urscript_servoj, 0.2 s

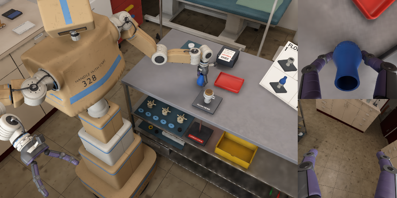R joints 57 126 -39 144 -38 -7 -163, 356 -462 1251, 87 -2 -50, 17 -92 34, 126, tips 0 -74 146, 0 74 147. L joints 31 19 28 57 25 -92 82, 387 553 822, 0 0 -100, 77 -64 0, 53, tips 0 35 146, 0 -34 146. Torso joints 584. Base. Camera 837 -569 2042, -41 51 -76, 82 57 -6
servoj([1.0017, 2.1994, -0.6758, 2.5129, -0.6563, -0.1172, -2.8522]) # right
rq_move(0) # right
set_thumb([0.000, -0.074, 0.146]) # right
set_index([0.000, 0.074, 0.147]) # right
servoj([0.5341, 0.3258, 0.4804, 0.9982, 0.4367, -1.6132, 1.4394]) # left
rq_move(148) # left
set_thumb([0.000, 0.035, 0.146]) # left
set_index([0.000, -0.034, 0.146]) # left
set_torso([0.584])
set_base([0.000, 0.000, 0.0000])

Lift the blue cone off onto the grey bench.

servoj([0.5384, 0.3221, 0.4904, 0.9747, 0.4221, -1.5878, 1.4271]) # left
rq_move(178) # left
set_thumb([0.000, 0.010, 0.139]) # left
set_index([0.000, 0.000, 0.134]) # left
set_base([0.000, 0.000, -0.0001])
